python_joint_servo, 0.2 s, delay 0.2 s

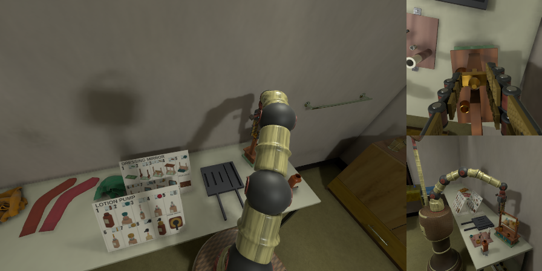R joints 51 39 18 57 1 66 45, 503 -584 296, 0 1 -100, 99 -11 0, 34. Torso joints 318. Base. Head -33 43. Camera 47 137 1016, 61 -40 -69, -55 -84 0
arm.servo_j([0.895, 0.684, 0.313, 0.996, 0.011, 1.149, 0.780])
arm.gripper.move(0.034)
torso.move(0.318)
base.move(0.000, 0.000, 0.000)
head.move(-0.579, 0.749)

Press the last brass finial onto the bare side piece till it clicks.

arm.servo_j([0.903, 0.704, 0.309, 0.978, 0.010, 1.150, 0.774])
arm.gripper.move(0.000)
